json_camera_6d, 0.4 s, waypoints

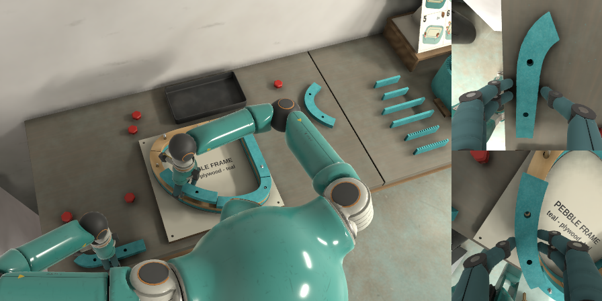R -120 111 1355, -4 51 86, 48 -75 46, 30, tips 0 -24 145, 12 23 147, -12 23 146. L -339 308 1324, -3 51 86, -35 -81 47, 44, tips 0 31 145, 12 -30 146, -12 -30 146. Base. Camera 1325, 4 -51 -86
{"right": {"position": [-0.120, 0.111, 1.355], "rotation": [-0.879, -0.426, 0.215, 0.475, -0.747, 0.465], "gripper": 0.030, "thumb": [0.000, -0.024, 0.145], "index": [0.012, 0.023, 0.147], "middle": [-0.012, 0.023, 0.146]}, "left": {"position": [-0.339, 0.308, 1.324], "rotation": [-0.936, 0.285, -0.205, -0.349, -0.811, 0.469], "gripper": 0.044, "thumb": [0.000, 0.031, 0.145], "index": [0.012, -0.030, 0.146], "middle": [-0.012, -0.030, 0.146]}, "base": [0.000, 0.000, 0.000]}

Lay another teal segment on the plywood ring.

{"right": {"position": [-0.121, 0.117, 1.366], "rotation": [-0.883, -0.419, 0.211, 0.468, -0.751, 0.466], "gripper": 0.015, "thumb": [0.000, -0.011, 0.141], "index": [0.012, 0.013, 0.144], "middle": [-0.012, 0.013, 0.143]}, "left": {"position": [-0.339, 0.308, 1.323], "rotation": [-0.937, 0.285, -0.205, -0.349, -0.811, 0.469], "gripper": 0.030, "thumb": [0.000, 0.023, 0.145], "index": [0.012, -0.022, 0.146], "middle": [-0.012, -0.024, 0.146]}, "base": [0.000, 0.000, 0.000]}
